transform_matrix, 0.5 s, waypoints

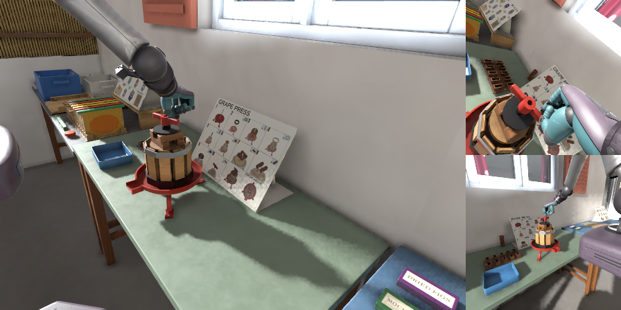R 550 -12 280, 13 10 -99, 79 58 17, 0, tips 22 44 81, 17 50 125, 6 43 75, -10 40 66, -22 39 59. Base. Camera 199 -724 569, 56 69 -46, 79 -61 5
matrix: -0.593 0.794 0.135 0.550 0.806 0.584 0.103 -0.012 0.003 0.169 -0.986 0.280; gripper: 0.000; thumb: 0.022 0.044 0.081; index: 0.017 0.050 0.125; middle: 0.006 0.043 0.075; ring: -0.010 0.040 0.066; little: -0.022 0.039 0.059
base: 0.000 0.000 0.000

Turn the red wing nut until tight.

matrix: -0.592 0.794 0.135 0.502 0.806 0.583 0.102 0.042 0.002 0.169 -0.986 0.279; thumb: 0.022 0.045 0.081; index: 0.016 0.049 0.124; little: -0.022 0.039 0.060
